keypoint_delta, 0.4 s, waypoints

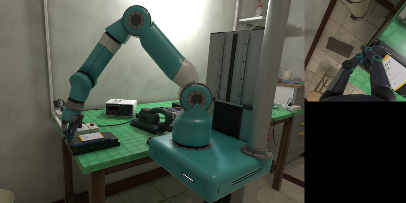R -310 299 691, -36 93 2, 33 11 94, 0, tips 0 22 115, 10 18 129, -10 19 129. Camera 360, 1 21 98, 100 -4 0

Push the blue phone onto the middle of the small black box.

R514498509501501503501500503t500505496i500495500m500497500
